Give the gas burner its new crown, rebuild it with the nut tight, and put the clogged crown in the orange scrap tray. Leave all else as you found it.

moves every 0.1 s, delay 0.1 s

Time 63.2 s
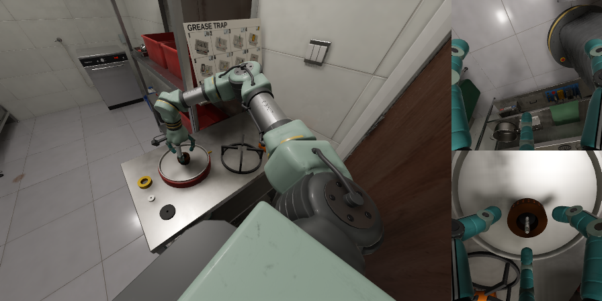C545 R449626370500600500483500599072t500456647i538522646m462522646e515542360 L372582234500600500569500572142t500582647i571459647m429459647e371541166 E453545

Rt500505500m504498500
Rt500505500i496498500m504497500
Rt500505500i496498500m504497500
Rt500505500i496498500m504497500
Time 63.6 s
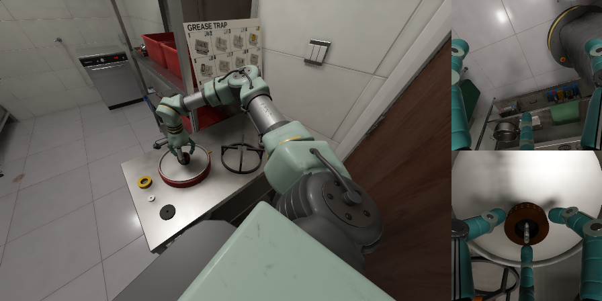C545 R449629370500600500483500599060t500463647i533519647m467519647e515545360 L372582234500600500569500572142t500582647i571459647m429459647e371541166 E453545

Rt500505500i496498500m504498500
Rt500499500i499499500m504498500
Rt500504499i495497499m505498499
Rt500511497i487492496m512493496
Rt500518494i480488492m519489492
Rt500518494i479488492m521488492
Rm520488492
R501497499i480488492
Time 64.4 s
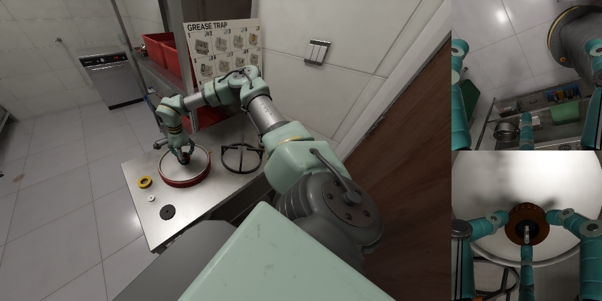C545 R449629370500600500483500599052t500467646i530518646m471517646e515545360 L372582234500600500569500572142t500582647i571459647m429459647e371541166 E453545

R501489499
R501478499
R501464499
R503455499500501501500
R511456502500505500500
